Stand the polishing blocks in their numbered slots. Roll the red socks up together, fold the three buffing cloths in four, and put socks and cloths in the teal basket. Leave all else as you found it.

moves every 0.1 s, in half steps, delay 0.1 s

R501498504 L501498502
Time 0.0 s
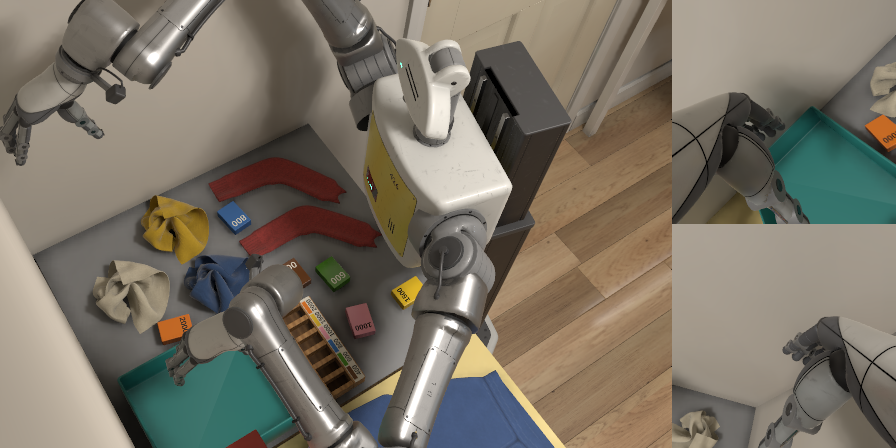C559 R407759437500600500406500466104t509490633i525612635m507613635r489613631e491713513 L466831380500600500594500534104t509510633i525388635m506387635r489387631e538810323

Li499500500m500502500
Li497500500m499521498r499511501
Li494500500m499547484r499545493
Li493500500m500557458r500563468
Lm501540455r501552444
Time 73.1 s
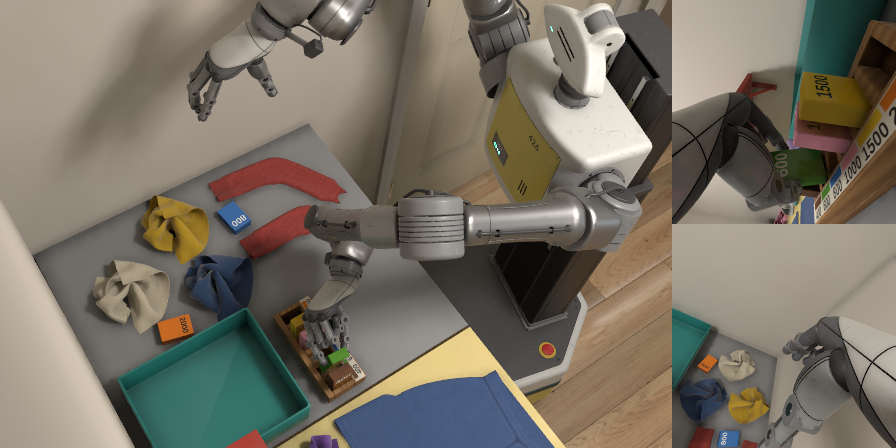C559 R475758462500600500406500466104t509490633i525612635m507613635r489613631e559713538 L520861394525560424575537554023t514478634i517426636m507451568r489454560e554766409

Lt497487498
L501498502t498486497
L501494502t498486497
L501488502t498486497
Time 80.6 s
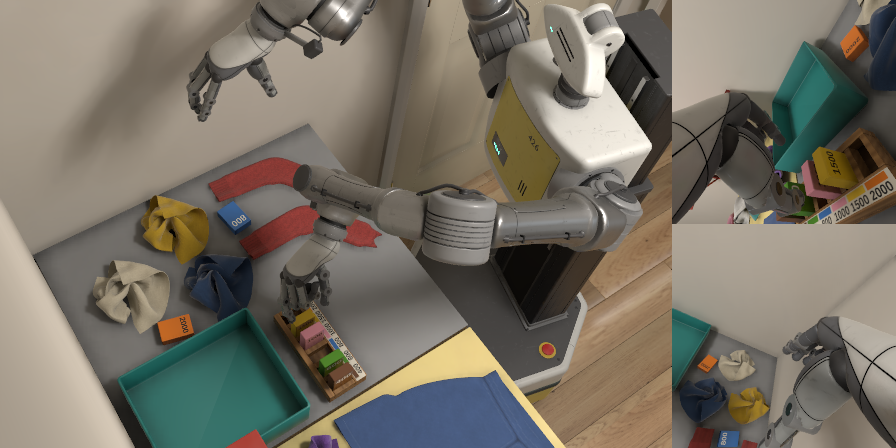C559 R475758462500600500406500466104t509490633i525612635m507613635r489613631e559713538 L506849414515587452578520560039t512488634i516411635m507453580r489457571e563754403

L469486557532502519500
L469486559532502519500
L469486557532504521500
L469486557532504521500
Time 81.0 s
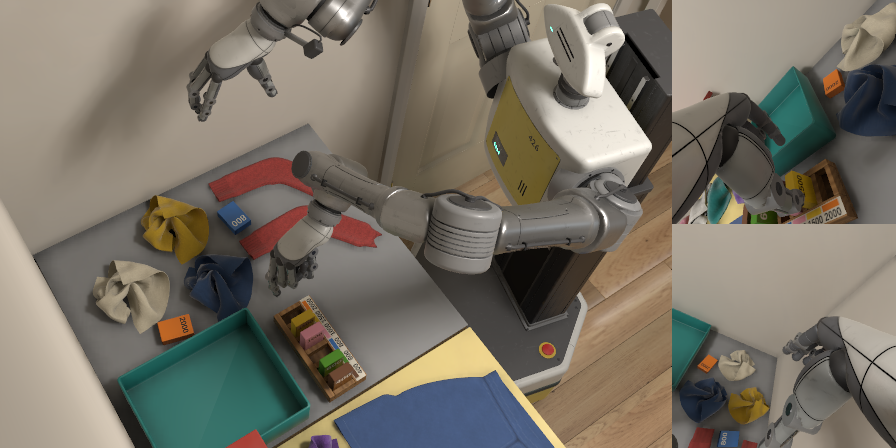C559 R475758462500600500406500466104t509490633i525612635m507613635r489613631e559713538 L499847427502596473576516563039t512488634i516411635m507453580r489457571e564755400

L469486557532502519500
L469488557532502519500
L469490557532504519500
L469494557532504521500t500501500i500499500
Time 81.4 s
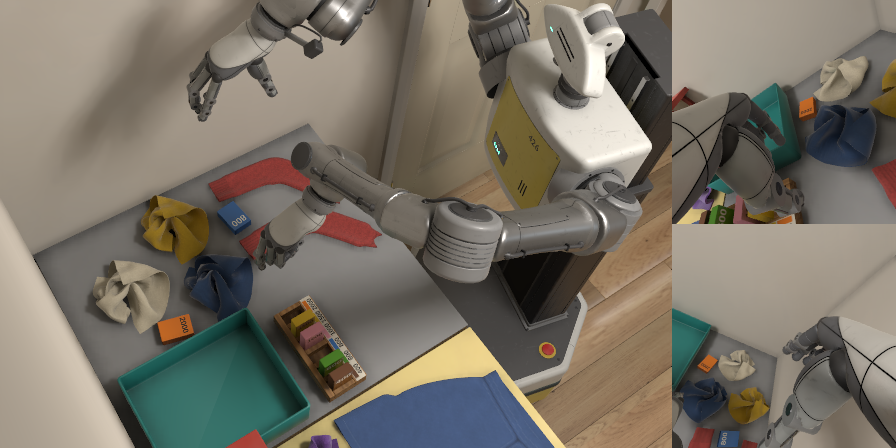C559 R475758462500600500406500466104t509490633i525612635m507613635r489613631e559713538 L491844440489599495576512564039t512488634i516411635m507453580r489457571e564757398

L469504557532504519500
L470518556532502519500
L470534556532502521500
L470548554532504521500
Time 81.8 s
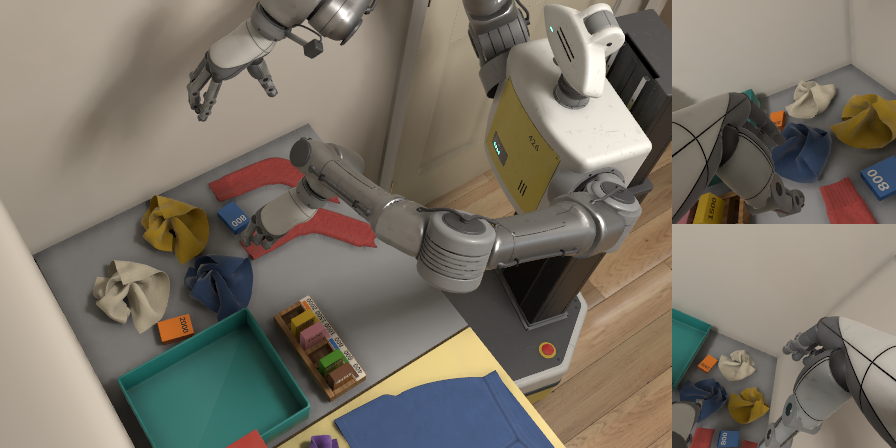C559 R475758462500600500406500466104t509490633i525612635m507613635r489613631e559713538 L484845453476596517576508565040t512488634i516410635m507453580r489457571e562763397

L470554554532504519500
L472556554532502519500
L472556554530502521500
L473554551530502521500e475582508
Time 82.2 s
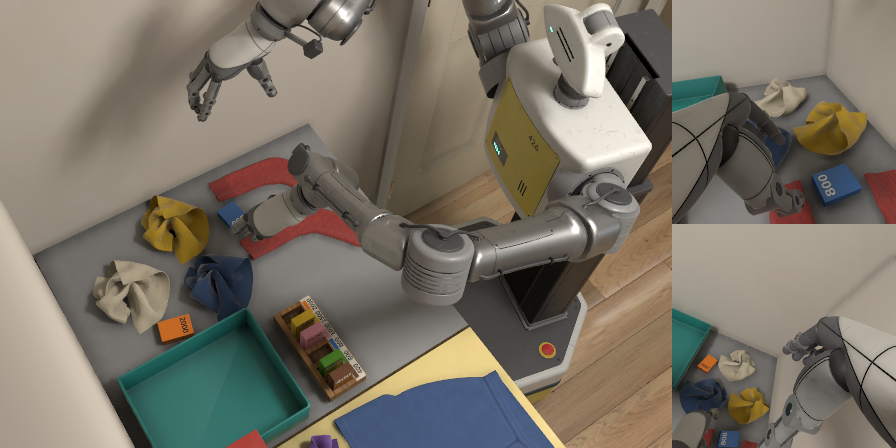C559 R475759462500600500406500466104t509490633i525612635m507613635r489613631e559713538 L477855465465586538576503565041t512488634i516410635m507453580r489457571e556775397

L477544544525502517500e482570508
L485532530518502511500e487556506
L492516515509502508500e494532502
L499504504
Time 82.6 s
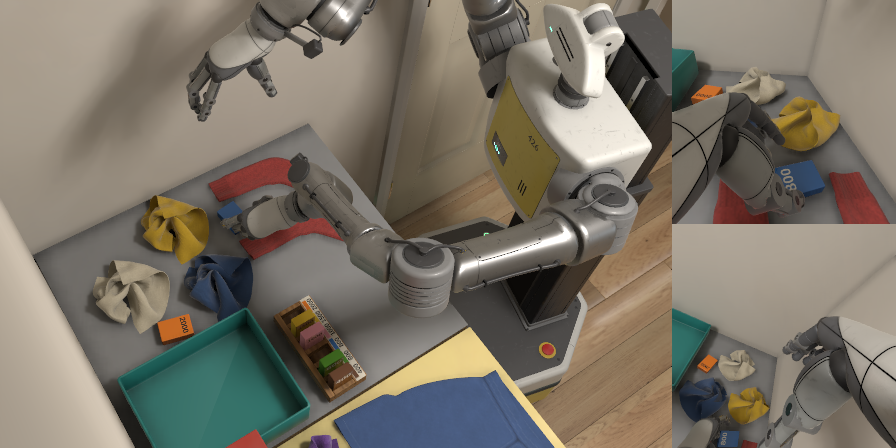C559 R475759462500600500406500466104t509490633i525612635m507613635r489613631e559713538 L471863474457573552577500564041t512488634i516410635m507453580r489457571e553788398

L503498501501500502500
hold
L502500499
L502504499
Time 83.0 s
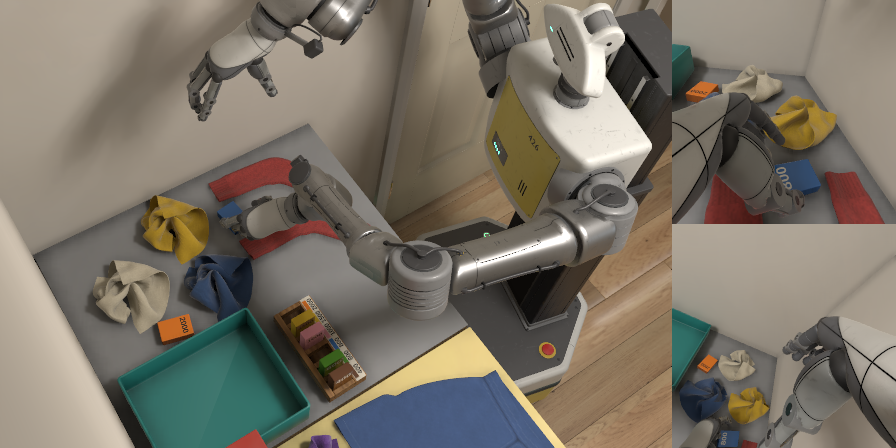C559 R475758462500600500406500466104t509490633i525612635m507613635r489613631e559712538 L471864475456572554577500564041t512488634i516410635m507453580r489457571e552790398

L502508499500498500500
L502510499
L502510499
L502510499
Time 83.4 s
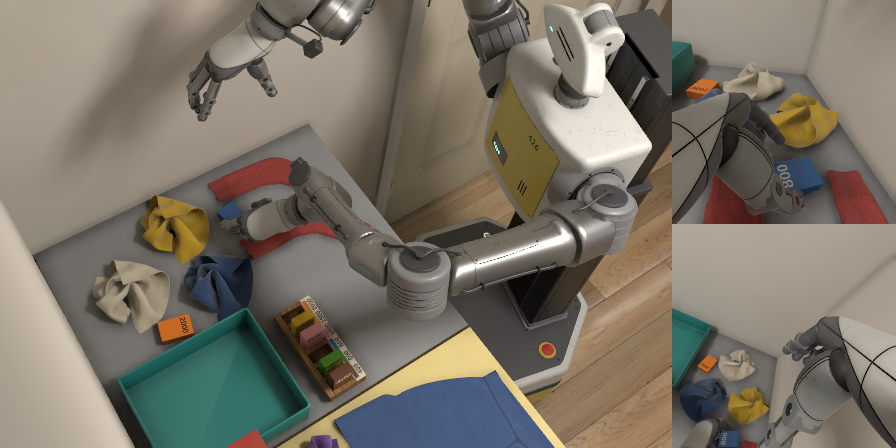C559 R475758462500600500406500466104t509490633i525612635m507613635r489613631e559712538 L471866475455572553577500564041t512488634i516410635m507453580r489457571e552791399

L502510499
L502510499500498500500
L504510501
L504512501
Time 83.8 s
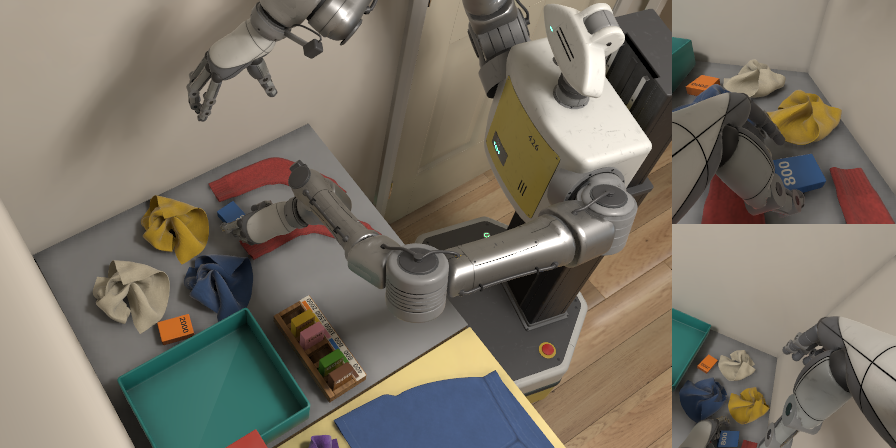C559 R475758462500600500406500466104t509490633i525612635m507613635r489613631e559712538 L471868475455572553576500565041t512488634i516410635m507453580r489457571e552793399

L502512499
L502510499
L502510499500498500500
L502510499
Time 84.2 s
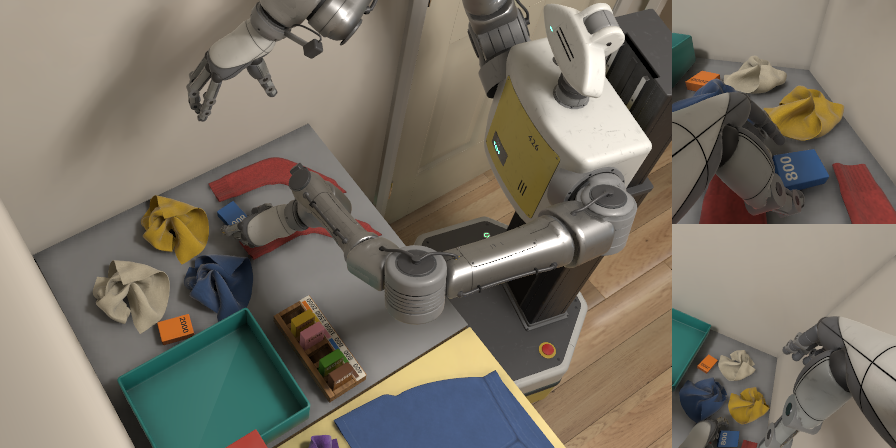C559 R475758462500600500406500466104t509490633i525612635m507613635r489613631e559712538 L471871475455572553576500565041t512488634i516410635m507453580r489457571e552795399

L502510499
L502510499
L502510499500498500500
L502510499
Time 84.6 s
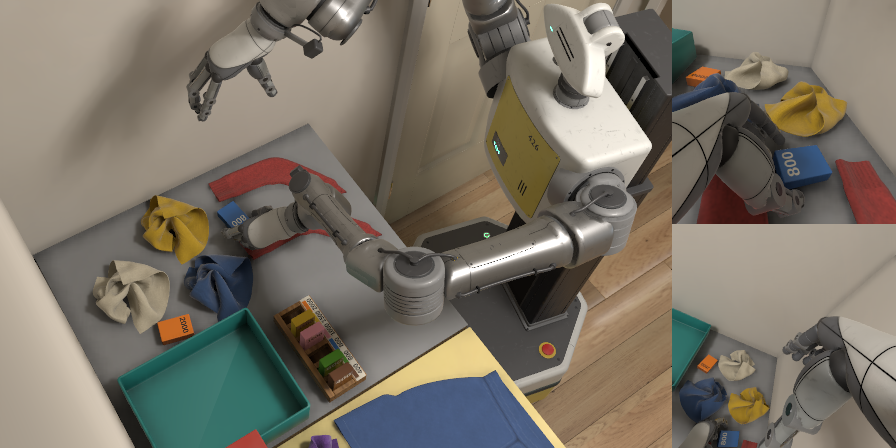C559 R475758462500600500406500466104t509490633i525612635m507613635r489613631e559712538 L471874474455572553576500566041t512488634i516410635m507453580r489457571e551797400

L502506499
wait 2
Li500502500
Lt500497500i500505500
Lt501494500i500508500
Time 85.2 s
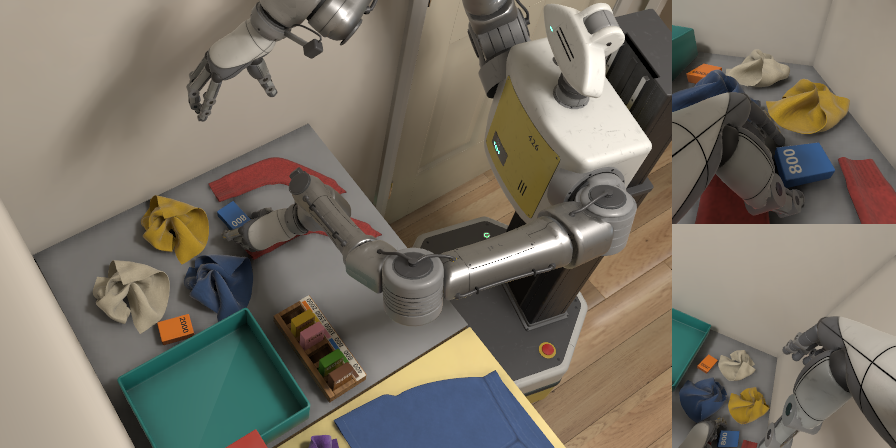C559 R475758462500600500406500466104t509490633i525612635m507613635r489613631e559712538 L471875474454572552575500566040t512488634i516411635m507453580r489457571e551798400

Lt501491500i500510500
Lt501492500i500510500
Lt501493500i500504500
Lt499503500i500501500
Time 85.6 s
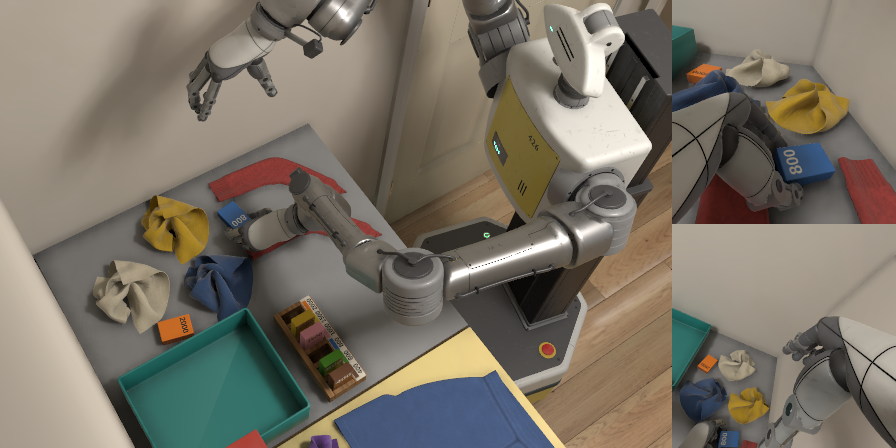C559 R475758462500600500406500466104t509490633i525612635m507613635r489613631e559712538 L471875474454572552575500566027t513481634i516421635m507453580r489457571e551798400

Lt500497499i501506499m500500499r500499499
Lt500491498i502513497m500500496r500500497
Lt501487498i502514497r500500497
Lt500487498m500500497r500500497
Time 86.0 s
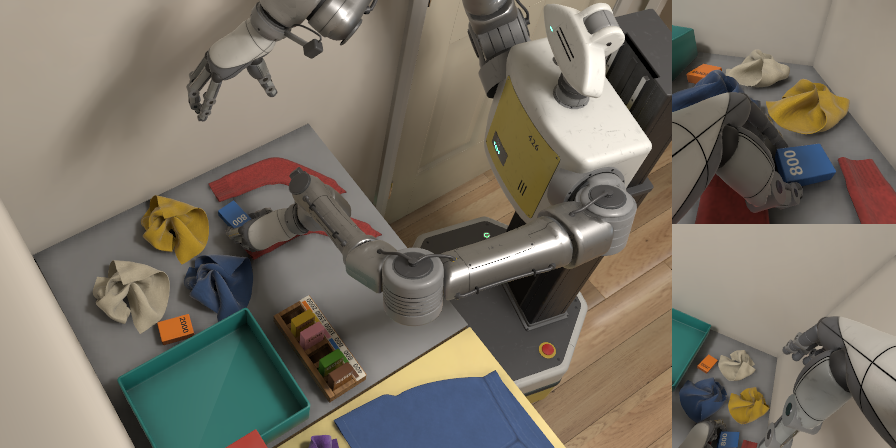C559 R475758462500600500406500466104t509490633i525612635m507613635r489613631e559712538 L471875474454572552575500566027t513481634i517423635m507453579r489456570e551798400

Lt501485498i501514497m500500497r500500497
Lt501484497i501514497m500500497r500500497
Lt501484497i501514497m500500497r500499497
Lt501485497m500500497r500499497
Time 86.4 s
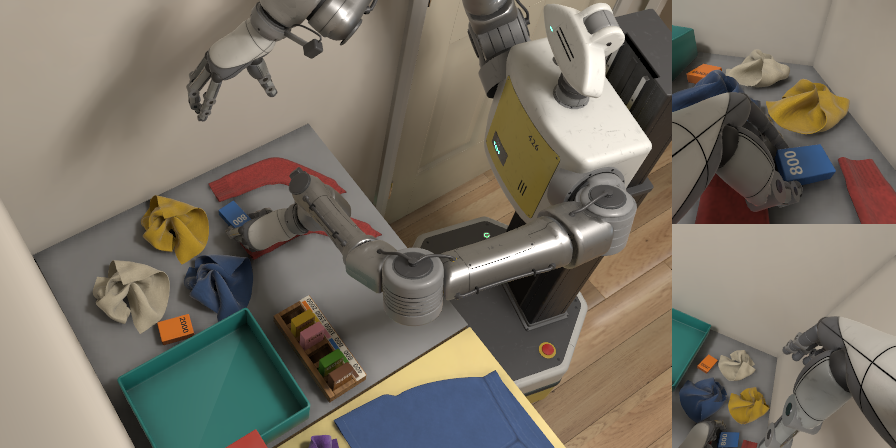C559 R475758462500600500406500466104t509490633i525612635m507613635r489613631e559712538 L471875474454572552575500566023t514479634i517426635m507453574r489457565e551798400

Lt501486498m500500497r500499497
L503480501497500497500t501486498m500500497
L501456502492500494500t501486498m500499497r500499498
L500428500487500492500t501486498
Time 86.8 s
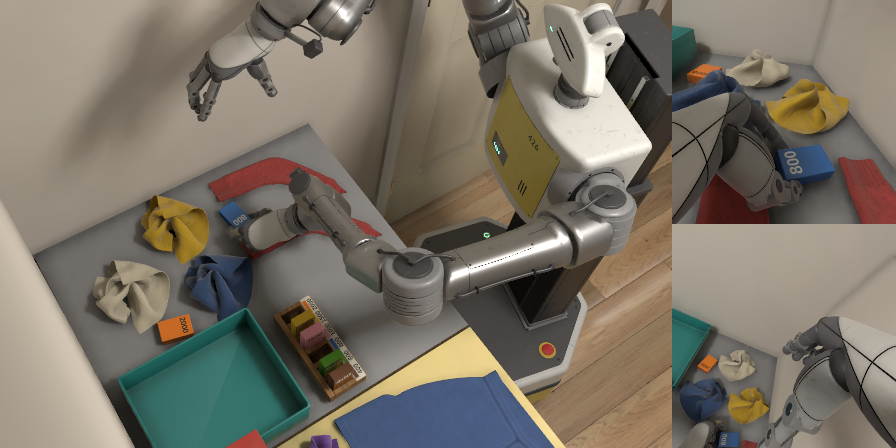C559 R475759462500600500406500466104t509490633i525612635m507613635r489613631e559712538 L471874474455573552575500566023t514478634i516426635m507453570r489455562e551797400

L503412497481500487500t501486497r500498499
L511416484476500485500t501486497
L523436467473502482500t501486497
L530458452470502479500t501486497
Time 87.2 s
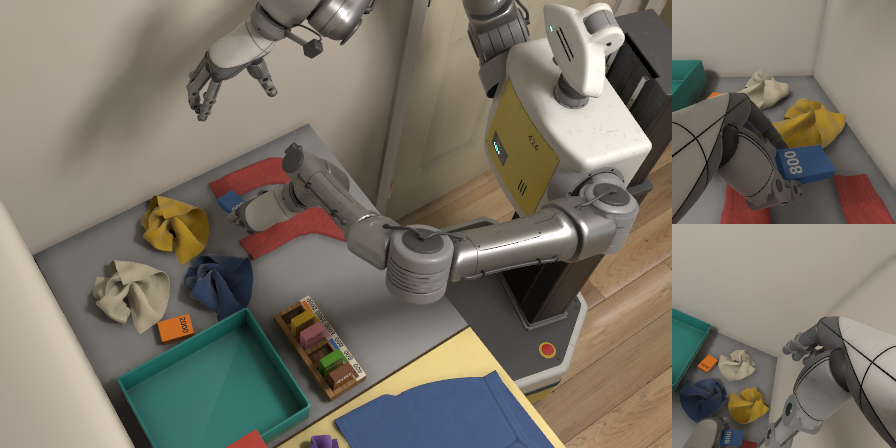C559 R475758462500600500406500466104t509490633i525612635m507613635r489613631e559712538 L472859473461582542575502566023t514478634i516426635m507452568r489453560e552782403

L534466444470500479500t501486498i502514497
L538472443470500479500t500486498e518450498
L537472441470500479500t500486497
L537472441470500479500t500486497
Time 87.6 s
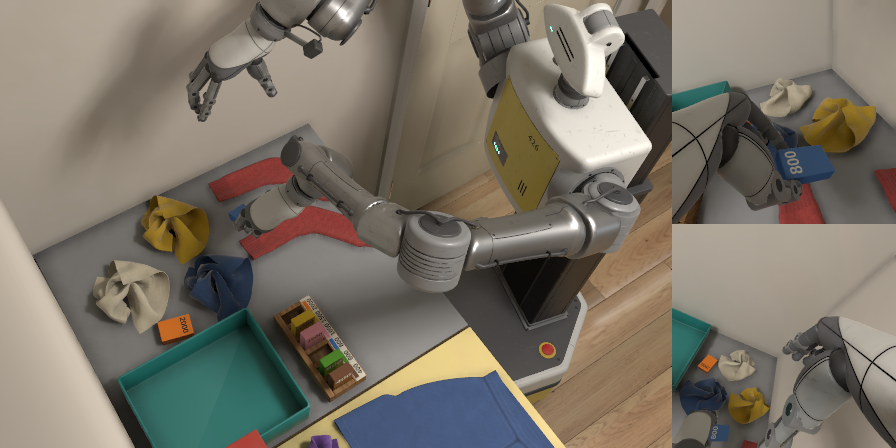C559 R475759462500600500406500466104t509490633i525612635m507613635r489613631e559712538 L478852461473593524576505565023t514478634i517426635m507452568r489453560e556770402

L537472441469500477500t500486497
L537474441467500477500t500486497
L537474441468500479500t500486497
L537476439468500479500t500486497
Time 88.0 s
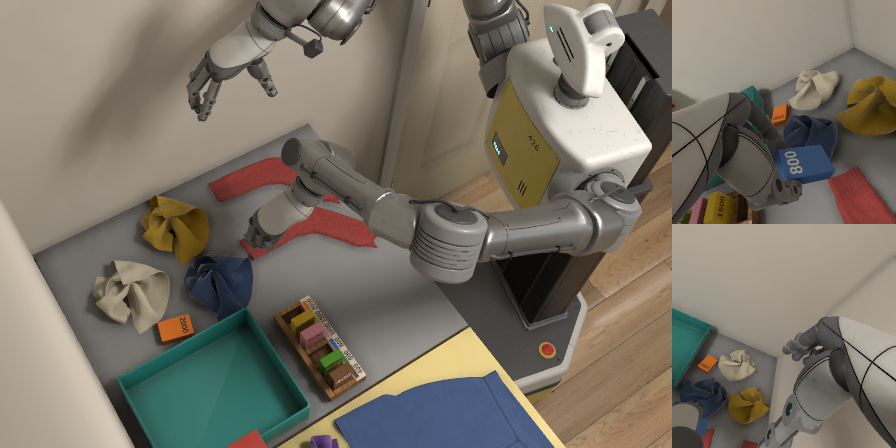C559 R475758462500600500406500466104t509490633i525612635m507613635r489613631e559713538 L486847449487599503577508563023t514478634i517426635m507452568r489453560e560761401

L538478439468500479500t500486497
L543486433469500477500t500486497
L547494425469500477500t500486497
L547500421468500479500t500486497
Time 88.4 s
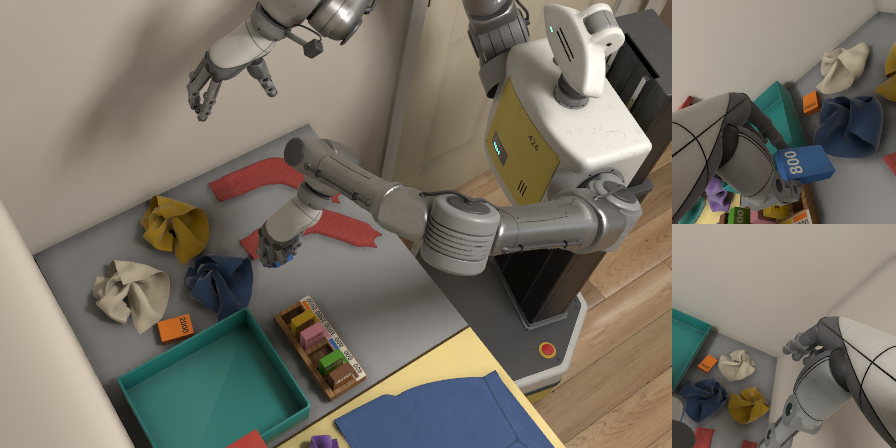C559 R475758462500600500406500466104t509490633i525612635m507613635r489613631e559713538 L494843435501598481578510561023t514478634i517426635m507452568r489453560e563755400

L547500421468500479500t500486497
L550500422468500479500t500486497
L549502420468500479500t500486497
L550504422468500479500t500486497
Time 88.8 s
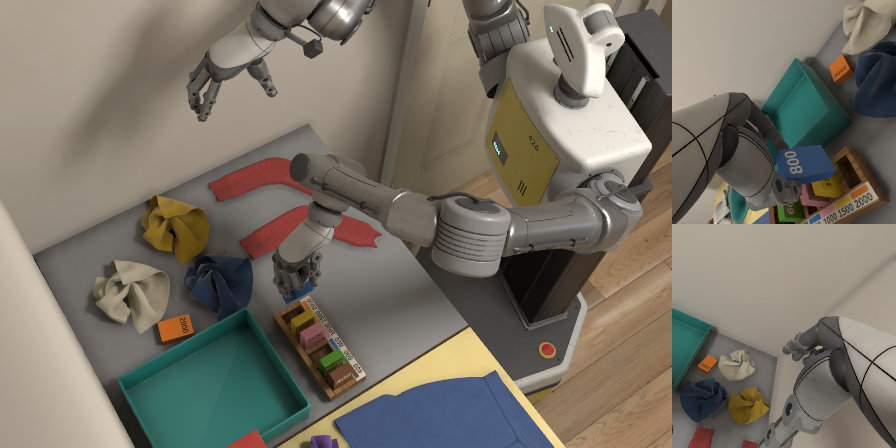C559 R475758462500600500406500466104t509490633i525612635m507613635r489613631e559713538 L504842418515591461580512559023t514478634i517426635m507452568r489453560e567752398

L547506425470500479500t500486497e503496501
L535530442475500483500t500486497
L524560465481500487500t500486497
L511568484489500491500t500486497
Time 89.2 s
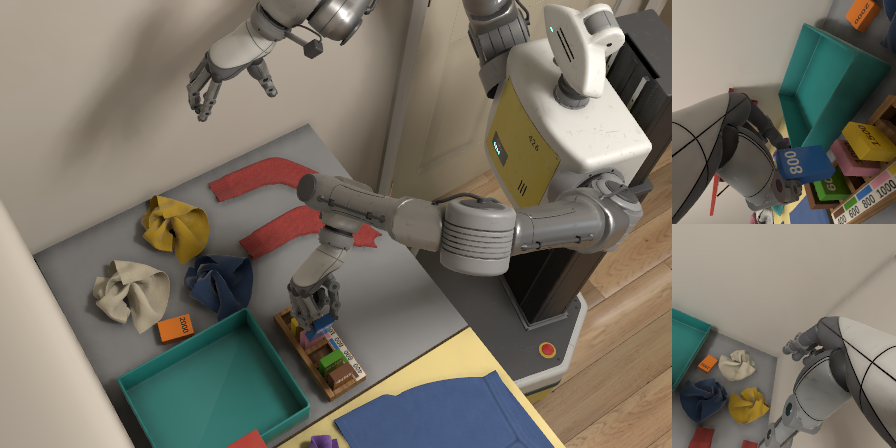C559 R475758462500600500406500466104t509490633i525612635m507613635r489613631e559713538 L513844402526578444582513556023t514478634i517426635m507452568r489453560e568752397

L503556497494500496500t500486497
L503532501t500486497
Lt500486497
Lt500486497
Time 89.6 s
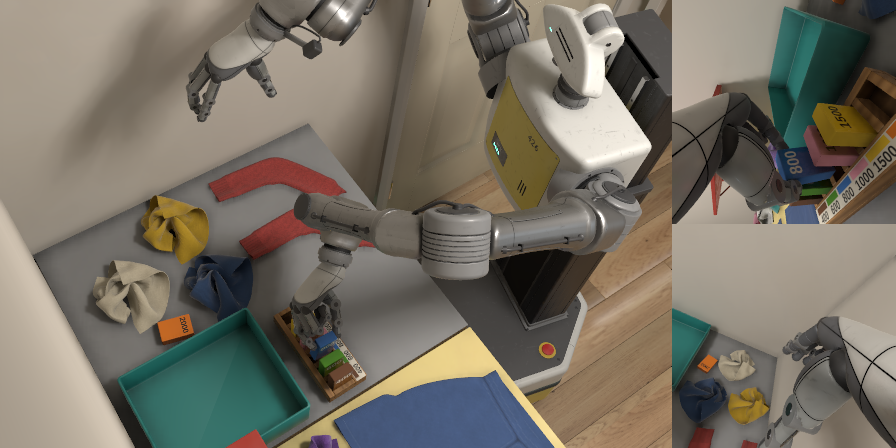C559 R475759462500600500406500466104t509490633i525612635m507613635r489613631e559713538 L515856400530574439582512555023t514478634i517426635m507452568r489453560e562759399

Lt500486497
Lt500486497
L500502500t500486497
L501504502t500486497
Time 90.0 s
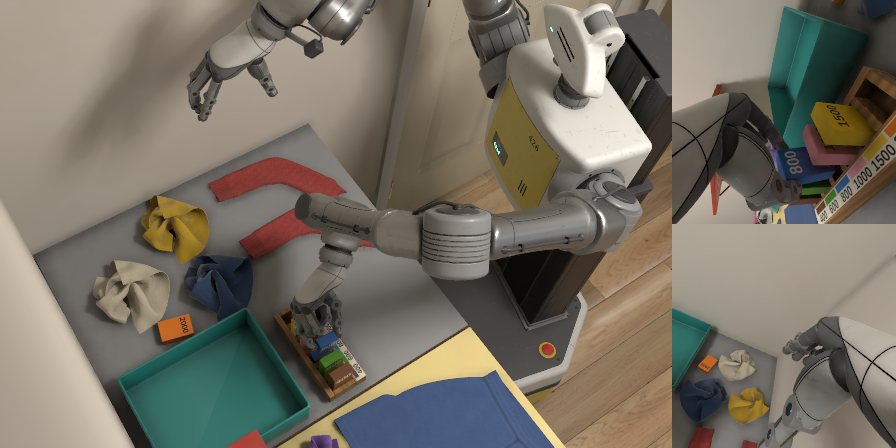C559 R475758462500600500406500466104t509490633i525612635m507613635r489613631e559713538 L515856400530574439582512555023t514478634i517426635m507452568r489453560e562759399

L503506501t500486497
L503506501t500486497
L501508502499500498500t500486497
L501506502t500486497
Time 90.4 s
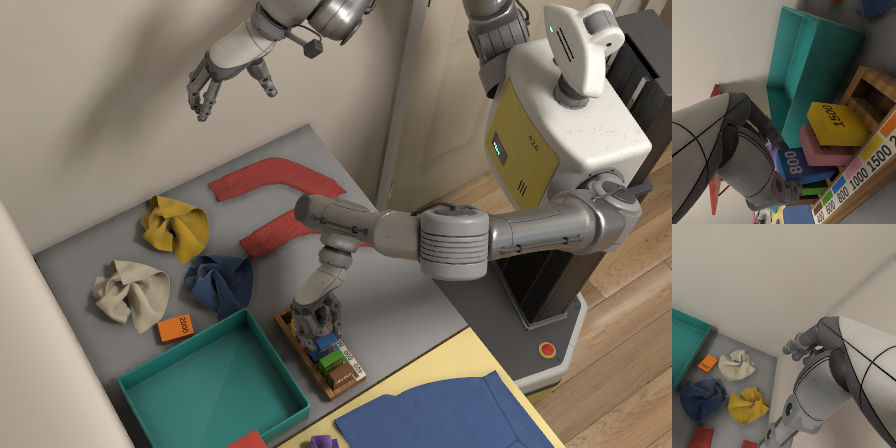C559 R475758462500600500406500466104t509490633i525612635m507613635r489613631e559713538 L515857400530574440582512555023t514478634i517426635m507452568r489453560e561760399

L499506503501500496500t500486497
L498506501500500494500t500486497
L498506501501500489500t500486497
L496508501501500489500t500486497
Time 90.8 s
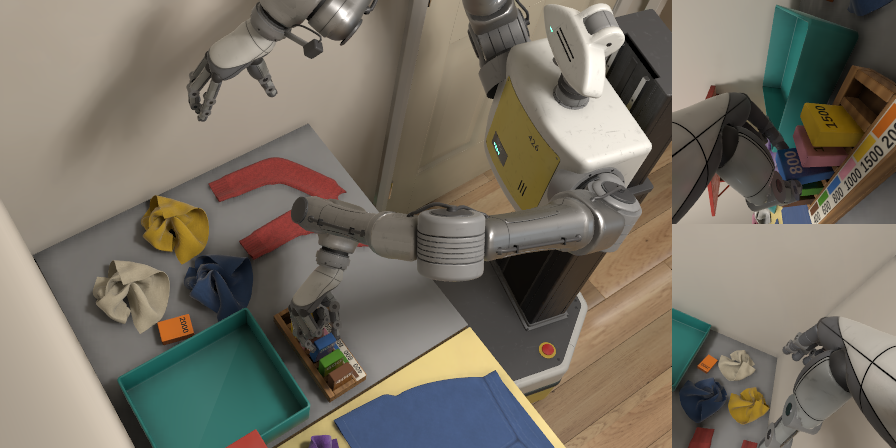C559 R475758462500600500406500466104t509490633i525612635m507613635r489613631e559713538 L514859400532573439583510555023t514478634i517426635m507452568r489453560e560762400

L494508502499500490500t500486497
L494508502499500490500t500486497
L496508501t500486497
L500510500501500497500t500486497
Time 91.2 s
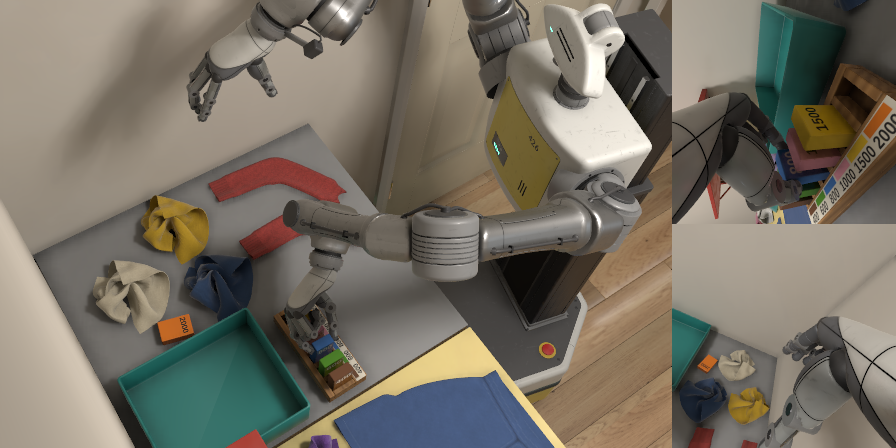C559 R475758462500600500406500466104t509490633i525612635m507613635r489613631e559713538 L513861401538570439583503555023t514478634i517426635m507452568r489453560e559764401

L502510499501500497500t500486497
L501510497t500486497
L500508500t500486497
L503498501t500486497
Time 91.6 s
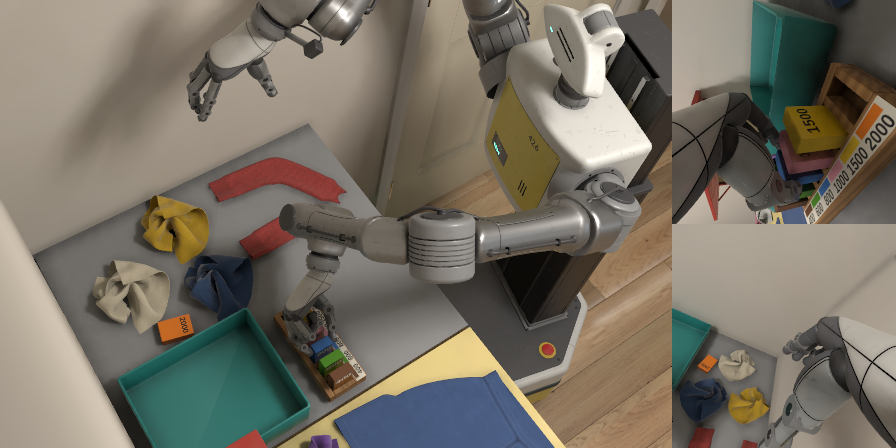C559 R475758462500600500406500466104t509490633i525612635m507613635r489613631e559713538 L513863400539569440583501556023t514478633i517426635m507452568r489453560e558766401

Lt500486497
L502498499t500486498i502514496
Lt500486498
Lt500486498
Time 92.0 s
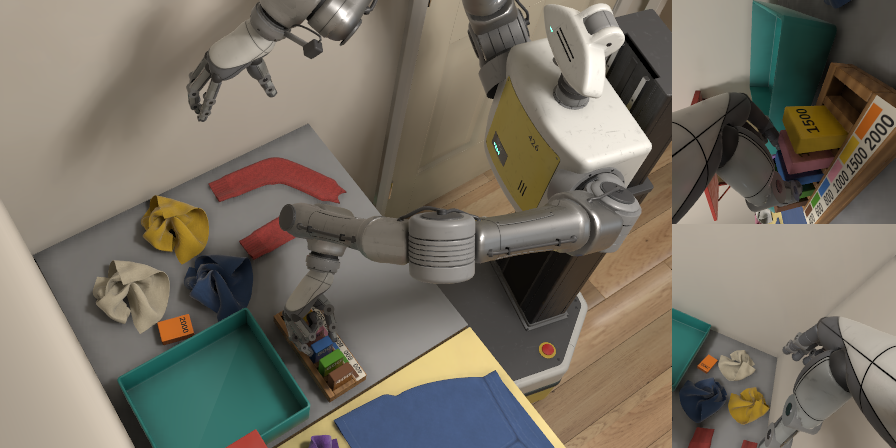C559 R475759462500600500406500466104t509490633i525612635m507613635r489613631e559713538 L513863400539569440583501555023t514478633i517427635m507452568r489453560e558766401

Lt500485497
Lt500488498i501510498
Lt500495499i500504499
Lt500501500i500499500
hold
Lt500501500
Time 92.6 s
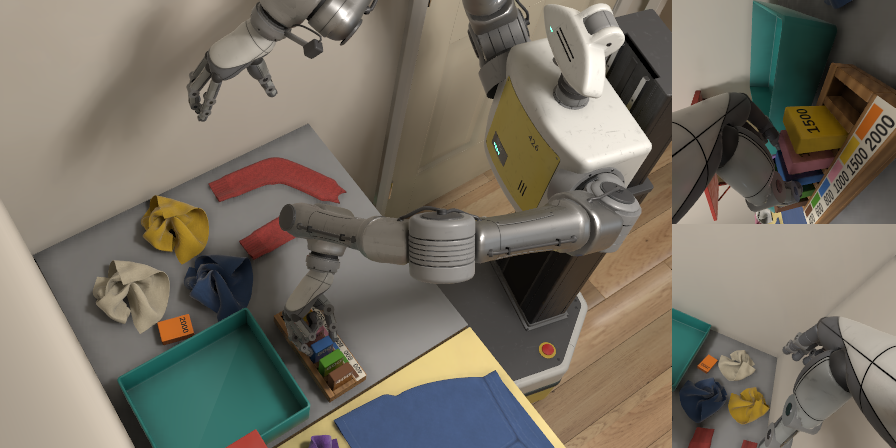C559 R475758462500600500406500466104t509490633i525612635m507613635r489613631e559713538 L513863400539569440583501555026t514480634i516425635m507452568r489453560e558766401

Li501500500
Lt500502500i500498500
Lt499505500i500492500m500501503r500501503
Lt499509500i500486500m500501506r500501505
Lt499506500i500490500m500500506r500501506
Lt500502500m500500507r500501506
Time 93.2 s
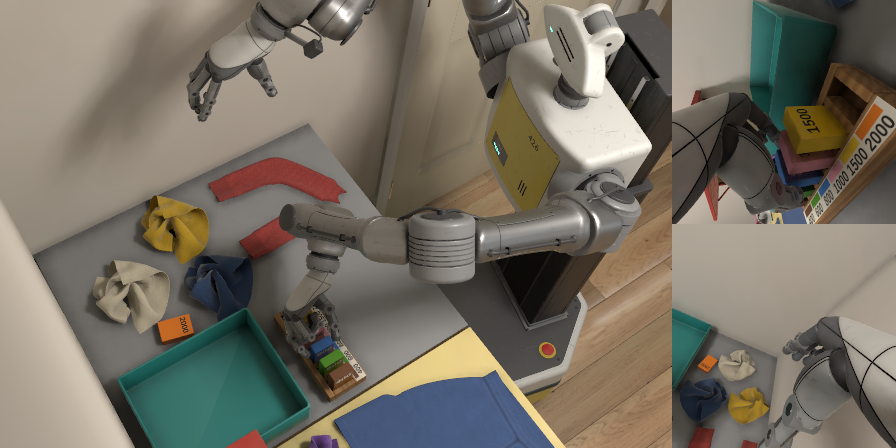C559 R475758462500600500406500466104t509490633i525612635m507613635r489613631e559713538 L513863400539569440583501555036t513486634i517416635m507453571r489454563e558766401

Lt500498500m499500506r500502505
Lr500502504
Lm500500502
Lm500500501
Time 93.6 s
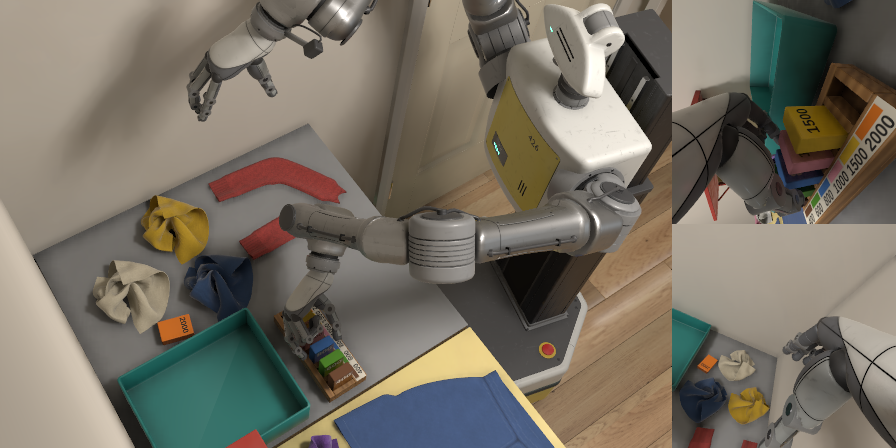C559 R475758462500600500406500466104t509490633i525612635m507613635r489613631e559713538 L513863400539569440583501555039t512487634i517411635m506453579r489456571e558766401

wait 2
L503476501
L499454503503500501500t500503500i500497500
L487432506508502504500t499506500i499494500
L473426509510506505500t499509500i500491500
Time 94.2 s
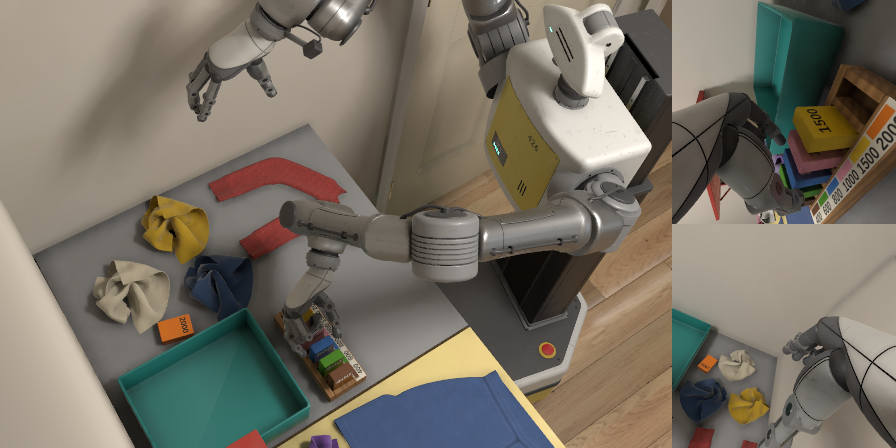C559 R475759462500600500406500466104t509490633i525612635m507613635r489613631e559713538 L513859401539570440583501555040t512488634i517411635m506453580r489457571e560763400

L448440515513508506500t499509500i500491500
L426462525517510507500
L415480529520510508500i500498500
L413484529520510510500
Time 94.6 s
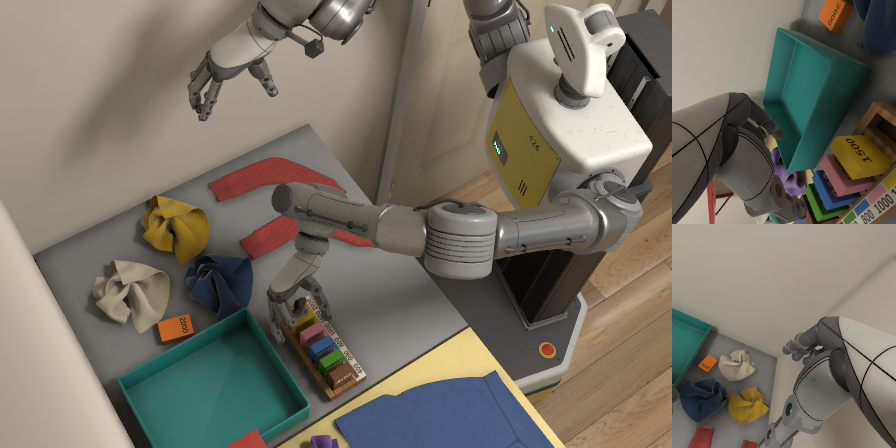C559 R475758462500600500406500466104t509490633i525612635m507613635r489613631e559713538 L503847404533577445586499551055t511498634i516400635m506453580r489457571e563758399

L415484529518512511500
L415484529518512511500
L414484527519512513500
L412486526521512512500
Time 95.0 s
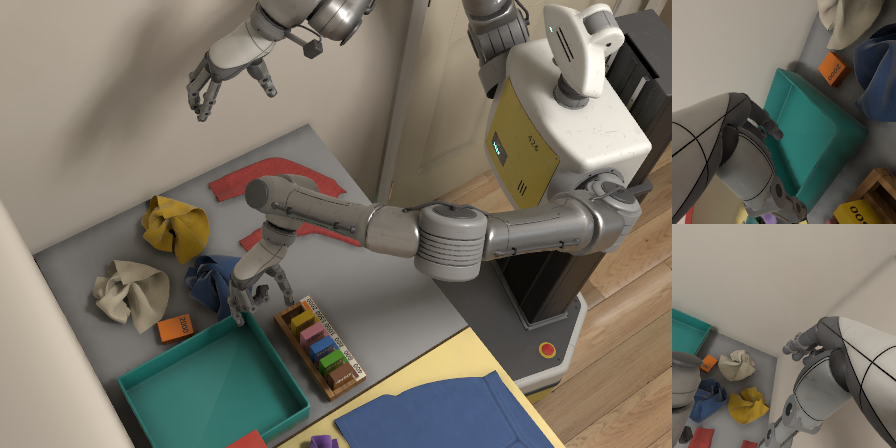C559 R475758462500600500406500466104t509490633i525612635m507613635r489613631e559713538 L484844410525585454589498545056t511499634i516400635m506453580r489457571e560762401

L411494517518510511500
L410502507518510509500
L409510499516510509500
L409516493516510509500
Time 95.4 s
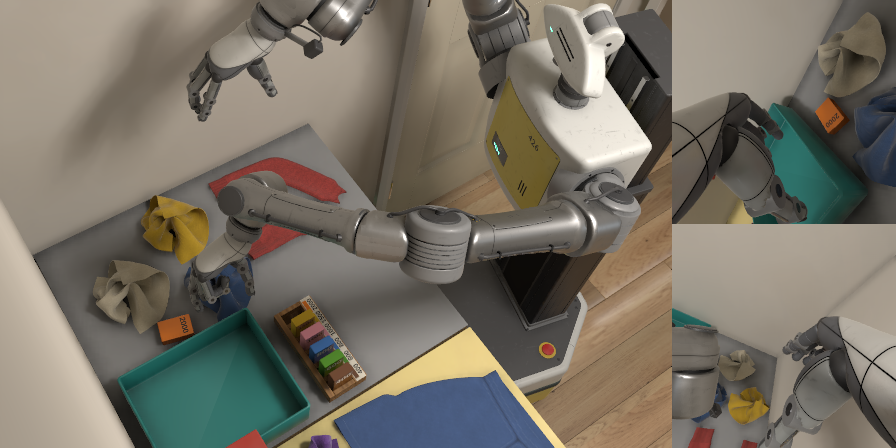C559 R475758462500600500406500466104t509490633i525612635m507613635r489613631e559713538 L465843414517592464592498538056t511499634i516400635m506453580r489457571e555770404

L412524489516508511500
L418534489514508510500
L442556492509506508500
L467576496
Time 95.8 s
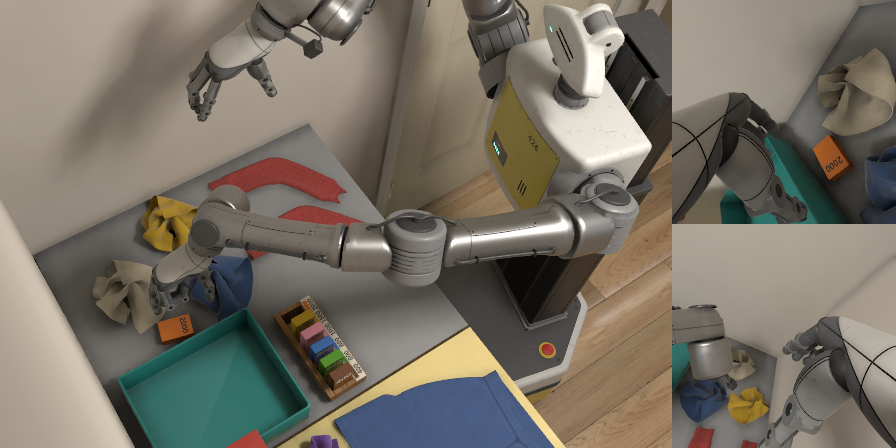C559 R475758462500600500406500466104t509490633i525612635m507613635r489613631e559713538 L446847413511596474595498532056t511499634i516400635m506453580r489457571e549785411

L487572500
L498554501
L504528501
hold
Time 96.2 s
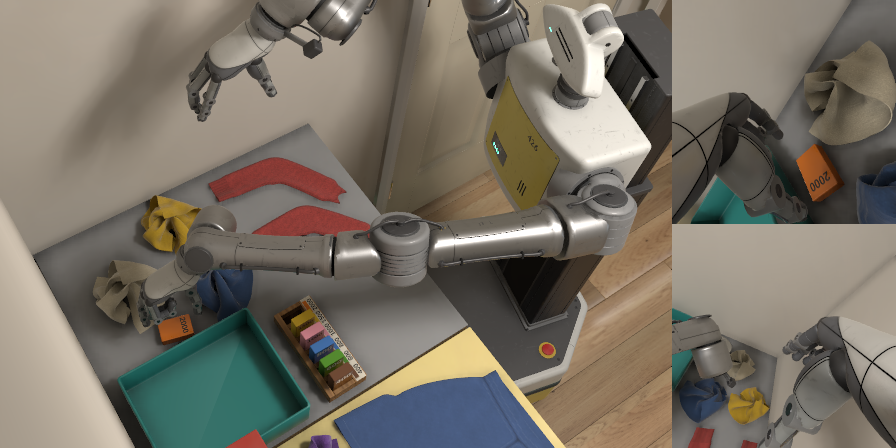C559 R475759462500600500406500466104t509490633i525612635m507613635r489613631e559712538 L441861413509596475595499531056t511499634i516400635m506453580r489457571e546796416

L504500501501500502500
hold
hold
L505502503
